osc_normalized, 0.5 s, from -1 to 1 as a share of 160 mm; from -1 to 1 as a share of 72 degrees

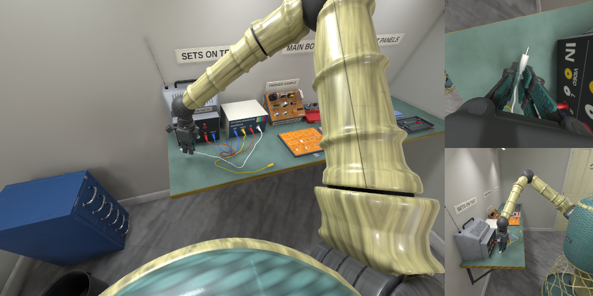R 692 -61 69, 6 5 -100, 85 -53 2, 10. Camera 127 -28 614, 67 -24 -70, -34 -94 0

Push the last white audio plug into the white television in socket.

[-0.038, -0.197, 0.179, 0.009, -0.026, -0.421, 1.00]
